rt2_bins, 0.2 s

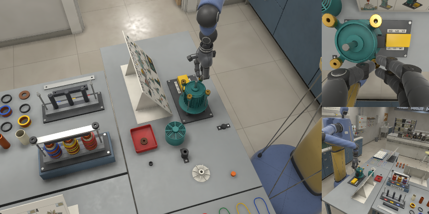R 583 -393 201, -1 0 -100, -4 -100 0, 0, tips 0 -11 176, 15 10 178, -15 10 178. Base. Camera 1033 484 1357, -15 -54 -83, -96 27 0

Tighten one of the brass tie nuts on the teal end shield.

0 128 128 128 128 129 54 255 128 128 128 128 128 128 128 128 128 128 128 128
